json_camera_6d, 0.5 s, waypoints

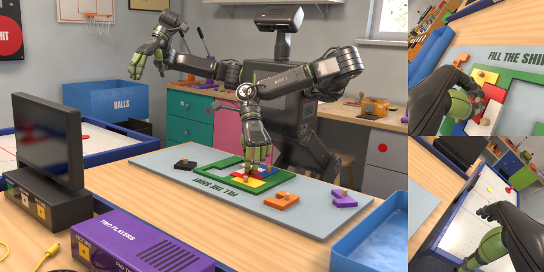R -193 -218 1398, -3 96 27, -67 18 -72, 96, tips 15 -12 123, 21 106 124, 4 106 125, -13 107 122, -28 104 102. L 132 92 1130, -2 97 23, -15 -23 96, 7, tips 15 -35 125, 24 -54 126, 6 -58 127, -10 -41 62, -21 -40 56. Base. Camera 436, 4 -96 -27
{"right": {"position": [-0.193, -0.218, 1.398], "rotation": [0.738, 0.206, -0.643, -0.674, 0.179, -0.717], "gripper": 0.096, "thumb": [0.015, -0.012, 0.123], "index": [0.021, 0.106, 0.124], "middle": [0.004, 0.106, 0.125], "ring": [-0.013, 0.107, 0.122], "little": [-0.028, 0.104, 0.102]}, "left": {"position": [0.132, 0.092, 1.130], "rotation": [-0.988, 0.015, -0.152, -0.152, -0.232, 0.961], "gripper": 0.007, "thumb": [0.015, -0.035, 0.125], "index": [0.024, -0.054, 0.126], "middle": [0.006, -0.058, 0.127], "ring": [-0.010, -0.041, 0.062], "little": [-0.021, -0.040, 0.056]}, "base": [0.000, 0.000, 0.000]}

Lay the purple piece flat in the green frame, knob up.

{"right": {"position": [-0.194, -0.218, 1.398], "rotation": [0.738, 0.206, -0.643, -0.674, 0.178, -0.717], "gripper": 0.096, "thumb": [0.015, -0.012, 0.123], "index": [0.021, 0.106, 0.124], "middle": [0.004, 0.106, 0.125], "ring": [-0.013, 0.107, 0.122], "little": [-0.028, 0.104, 0.102]}, "left": {"position": [0.163, 0.062, 1.104], "rotation": [-0.986, 0.017, -0.165, -0.164, -0.239, 0.957], "gripper": 0.025, "thumb": [0.015, -0.026, 0.124], "index": [0.024, -0.067, 0.125], "middle": [0.006, -0.067, 0.125], "ring": [-0.010, -0.040, 0.065], "little": [-0.021, -0.039, 0.059]}, "base": [0.000, 0.000, 0.000]}
